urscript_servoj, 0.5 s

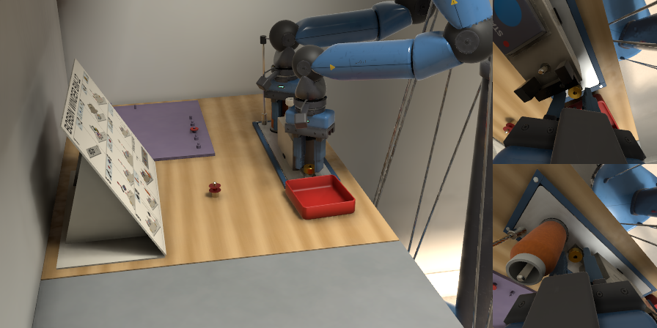R joints -42 10 76 0 -86 126, 389 57 861, 0 0 -100, -100 -9 0, 33. L joints 7 -31 113 0 -82 -92, 231 232 861, 0 -1 -100, -100 -9 0, 33. Torso joints 832. Base. Camera -413 1462 1480, 50 -76 -41, -84 -54 -3
servoj([-0.7250, 0.1733, 1.3248, -0.0031, -1.5005, 2.2072]) # right
rq_move(165) # right
servoj([0.1187, -0.5495, 1.9756, 0.0067, -1.4258, -1.5989]) # left
rq_move(165) # left
set_torso([0.832])
set_base([0.000, 0.000, 0.0000])

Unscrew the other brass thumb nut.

servoj([-0.7253, 0.1692, 1.3314, -0.0030, -1.4988, 1.7755]) # right
rq_move(255) # right
servoj([0.1172, -0.5531, 1.9795, 0.0060, -1.4226, -1.1669]) # left
rq_move(254) # left
set_base([0.000, 0.000, 0.0002])
